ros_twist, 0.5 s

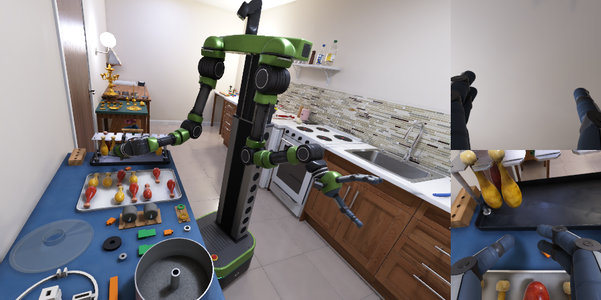R 575 -305 105, -14 -80 -59, -97 24 -10, 30, tips 0 -24 146, 12 23 146, -12 23 146. L 192 731 341, 22 97 8, 2 8 -100, 126, tips 0 75 145, 12 -74 147, -12 -74 147. Base. Camera 864 795 652, -65 -66 -39, -75 65 15

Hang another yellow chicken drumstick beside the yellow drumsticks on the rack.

right_twist: {linear: {x: -0.023, y: 0.072, z: -0.018}, angular: {x: 0.71, y: -0.19, z: 0.04}}
right_gripper: {position: 0.029}
right_thumb: {thumb_x: 0.000, thumb_y: 0.000, thumb_z: 0.000}
right_index: {index_x: 0.000, index_y: 0.000, index_z: 0.000}
right_middle: {middle_x: 0.000, middle_y: 0.000, middle_z: 0.000}
left_twist: {linear: {x: 0.000, y: 0.000, z: 0.000}, angular: {x: 0.00, y: 0.00, z: 0.00}}
left_gripper: {position: 0.126}
left_thumb: {thumb_x: 0.000, thumb_y: 0.000, thumb_z: 0.000}
left_index: {index_x: 0.000, index_y: 0.000, index_z: 0.000}
left_middle: {middle_x: 0.000, middle_y: 0.000, middle_z: 0.000}
cmd_vel: {linear: {x: 0.000, y: 0.000}, angular: {z: 0.000}}
